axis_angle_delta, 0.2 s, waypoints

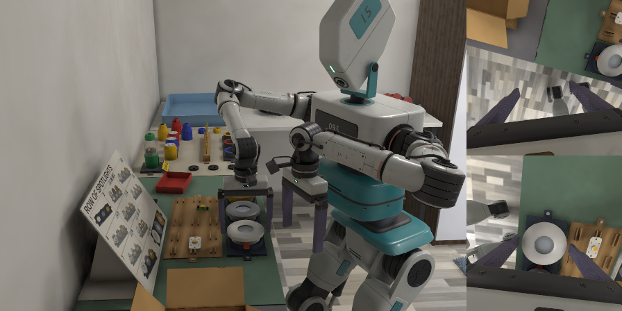R 416 -53 61, 0 0 -100, 92 -39 0, 128. L 388 209 169, 0 0 -100, 0 -100 0, 128. Base. Camera 980 1077 778, -39 -85 -36, -90 43 -1

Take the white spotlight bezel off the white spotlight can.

right position: 0.0 0.0 0.0; rotation: 0.81 -0.59 0.01 0.5; gripper: 8.8
left position: 0.0 0.0 0.0
base: 0.0 0.0 0.0
